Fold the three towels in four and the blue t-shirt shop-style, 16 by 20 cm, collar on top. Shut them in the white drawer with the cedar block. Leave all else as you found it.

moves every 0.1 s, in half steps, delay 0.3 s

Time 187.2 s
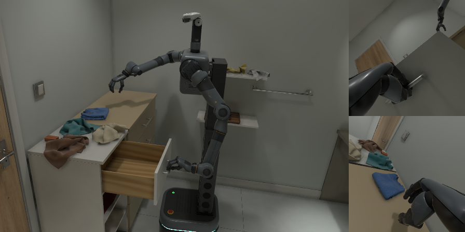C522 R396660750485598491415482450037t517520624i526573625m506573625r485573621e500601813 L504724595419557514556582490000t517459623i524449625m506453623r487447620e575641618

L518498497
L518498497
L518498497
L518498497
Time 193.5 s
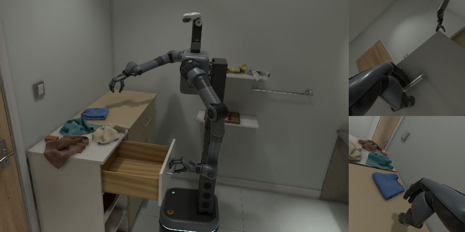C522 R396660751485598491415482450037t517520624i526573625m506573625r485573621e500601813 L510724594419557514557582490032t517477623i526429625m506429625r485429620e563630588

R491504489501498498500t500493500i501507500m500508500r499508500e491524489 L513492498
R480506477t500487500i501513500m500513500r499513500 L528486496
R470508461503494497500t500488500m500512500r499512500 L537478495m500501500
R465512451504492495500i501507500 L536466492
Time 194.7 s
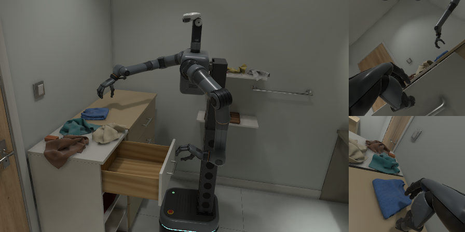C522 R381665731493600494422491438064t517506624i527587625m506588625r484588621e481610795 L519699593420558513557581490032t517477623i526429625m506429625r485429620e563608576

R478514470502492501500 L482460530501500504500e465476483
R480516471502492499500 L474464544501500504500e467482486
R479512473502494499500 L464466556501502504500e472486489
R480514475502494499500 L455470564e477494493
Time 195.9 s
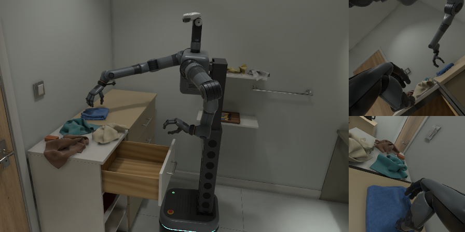C522 R368674713498600498434497425064t517506624i527587625m506588625r484588621e465611766 L498676625417554514553584490032t517477623i526429625m506429625r485429620e548596568

R493516496 L461504565e522556524
R494516494 L461506565
R494516494 L461508565500500500500
R495516496 L461512565
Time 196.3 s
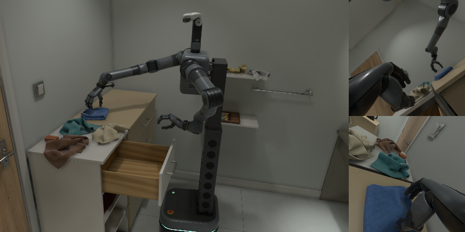C522 R366678712499600499436498423064t517506624i527587625m506588625r484588621e463611759 L489675640416552514551585491032t517477623i526429625m506429625r485429620e552606570

R495518496 L460516567502502501500
R496518499502500499500 L462518568501502502500
R499514498 L467520561
R501512498e499490462 L471520552
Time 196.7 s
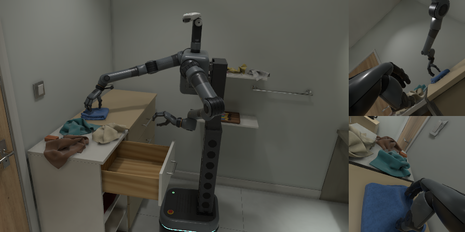C522 R365682710499600499436498423064t517506624i527587625m506588625r484588621e463611753 L479677656415551514550586491032t517477623i526429625m506429625r485429620e556619577

R502510501e501492469 L477518541
R502506501e503494478 L484512531
R502504501 L493506515
L499502504
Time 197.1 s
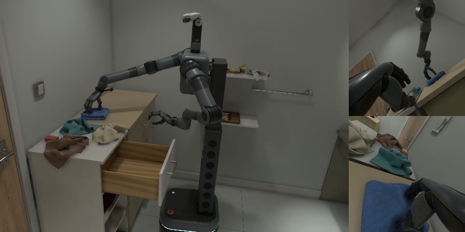C522 R365685710500600500436499423064t517506624i527587625m506588625r484588621e462609743 L471681669414550514549587492032t517477623i526429625m506429625r485429620e555633586

hold
hold
hold
hold
R502502501
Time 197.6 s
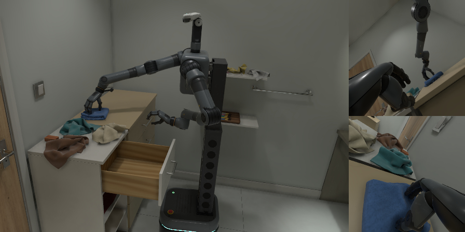C522 R365686710499600500436499423064t517506624i527587625m506588625r484588621e462609740 L470682672415550515549587491032t517477623i526429625m506429625r485429620e555637589

hold
R502502499
hold
hold
hold
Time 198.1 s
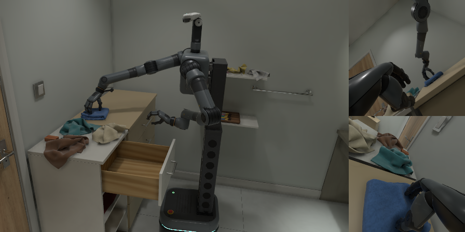C522 R365686710500600500436500423064t517506624i527587625m506588625r484588621e462609740 L470682672415550515549586491032t517477623i526429625m506429625r485429620e555637589

Re500504508
R502500499
R511502497500502500500
R516502495
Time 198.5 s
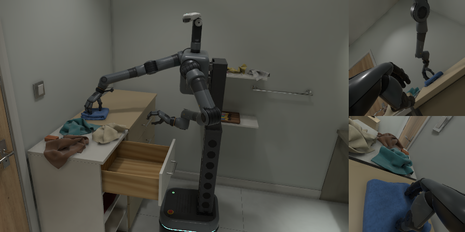C522 R365686710500600500436500423064t517506624i527587625m506588625r484588621e462609739 L470682671415550515549586491032t517477623i526429625m506429625r485429620e555637589

L501500498
R503500497
hold
hold
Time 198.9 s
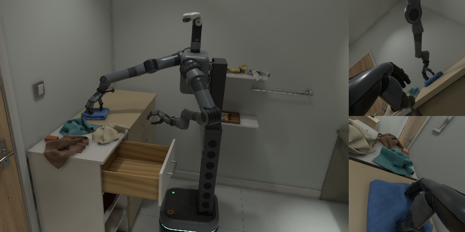C522 R367687709500600499435499424064t517506624i527587625m506588625r484588621e463604730 L470682672415550515549587491032t517477623i526429625m506429625r485429620e555637589

hold
hold
hold
hold
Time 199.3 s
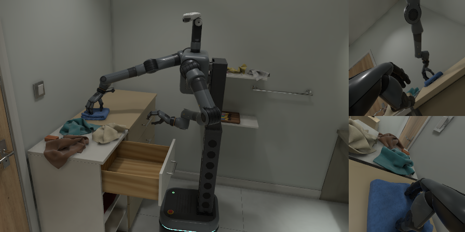C522 R368687709500600500435500424065t517506624i527587625m506588625r484588621e463604730 L470682672415550515549586491032t517477623i526429625m506429625r485429620e555637589

hold
hold
hold
hold
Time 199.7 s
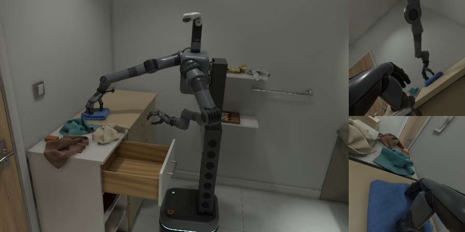C522 R368687709500600500435500424065t517506624i527587625m506588625r484588621e463604730 L470682671415550515549587491032t517477623i526429625m506429625r485429620e555637589

hold
hold
R502502501
hold
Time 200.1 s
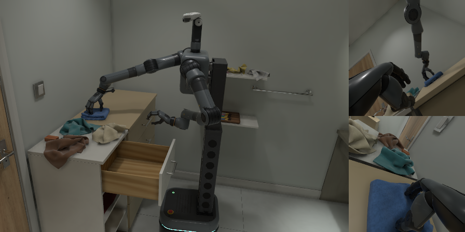C522 R368687709500600500435500424065t517506624i527587625m506588625r484588621e463604730 L470682672415550515549586491032t517477623i526429625m506429625r485429620e555637589

R500502500
R500502500
R500504500
hold
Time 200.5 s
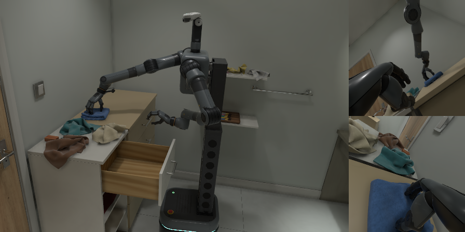C522 R368687709500600500435500424065t517506624i527587625m506588625r484588621e463604729 L470682672415550515549586491032t517477623i526429625m506429625r485429620e555637589

R500502500
R500502500
R500504500
hold
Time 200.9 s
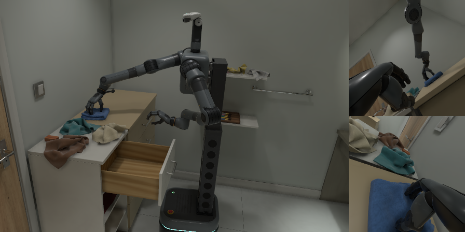C522 R368688709500600500435500424065t517506624i527587625m506588625r484588621e463605730 L470682672415550515549586491032t517477623i526429625m506429625r485429620e555637589

hold
R500502500
hold
hold
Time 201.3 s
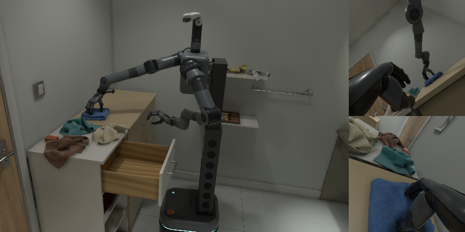C522 R368688709500600500435500424065t517506624i527587625m506588625r484588621e463606731 L470682672415550515549586491032t517477623i526429625m506429625r485429620e555637589

R500500500
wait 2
R502500501
R505502497
R505502497
hold
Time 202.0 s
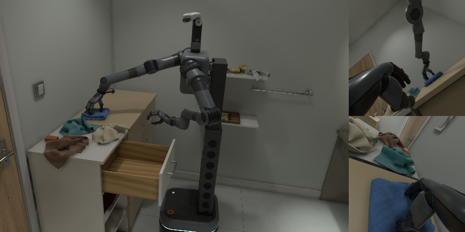C522 R368689709500600500435500424065t517506624i527587625m506588625r484588621e463606731 L470682672415550515549587491032t517477623i526429625m506429625r485429620e555637589

hold
R500498500
R500490500e501494498 L500492500e494494498
R500478500e501482498 L500478500e494480498
R500468500e500470500 L500468500e498468499
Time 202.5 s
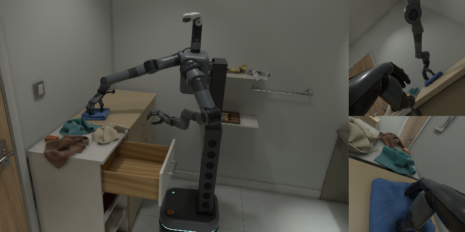C522 R368689709500600500435500424065t517506624i527587625m506588625r484588621e463605729 L470682672415550515549587491032t517477623i526429625m506429625r485429620e555637589

R502472499e500472500 L502470501e499470502
R502484501e499484502 L502484501
hold
hold
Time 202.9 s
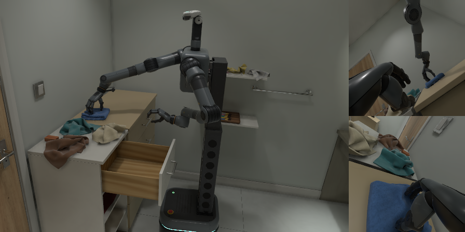C522 R368685709500600500435500424065t517506624i527587625m506588625r484588621e463601729 L470679672415550515549586491032t517477623i526429625m506429625r485429620e554633589

hold
hold
hold
hold
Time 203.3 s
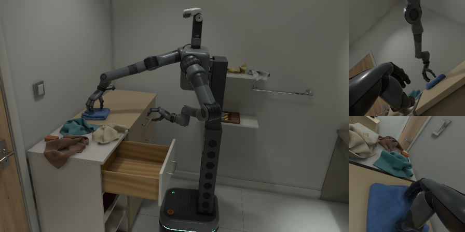C522 R369683709500600500435500424065t517506624i527587625m506588625r484588621e463599729 L470676672415550515549586491032t517477623i526429625m506429625r485429620e554631589

R496496499498502499500
R492492498499502498500
R490490499
R487486500499502498500
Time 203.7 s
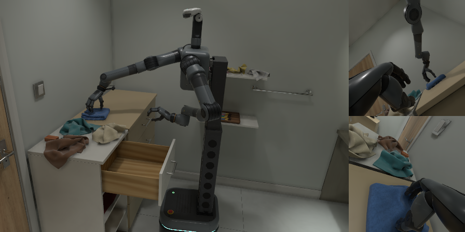C522 R368682709500600500435500424065t517506624i527587625m506588625r484588621e463599729 L470676672415550515549587491032t517477623i526429625m506429625r485429620e554631589

R487480500
R489476501498502499500e498514554
R493474502500504500500e499520565
R497470503e503518566
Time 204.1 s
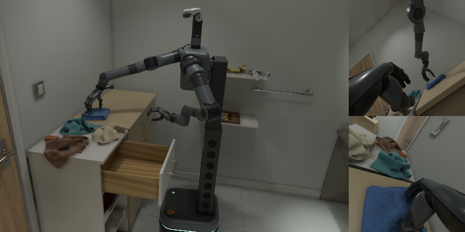C522 R366680708501600499434500425065t517506624i527587625m506588625r484588621e462601736 L470676671415550515549586491032t517477623i526429625m506429625r485429620e554630589

R501470502499504502500e506514561
R508474502499504502500e508514557 L500500500
R512476502501504502500e507512550
R512480502
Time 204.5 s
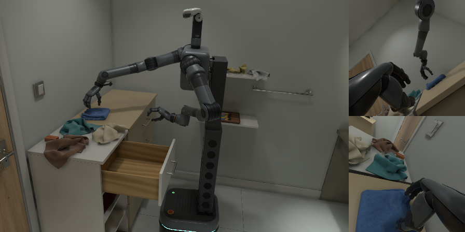C522 R365674709502600499432501426065t517506624i527587625m506588625r484588621e462604748 L470676672415550515549586491032t517477623i526429625m506429625r485429620e554631589

R510484501499502502500
R506490500
hold
hold
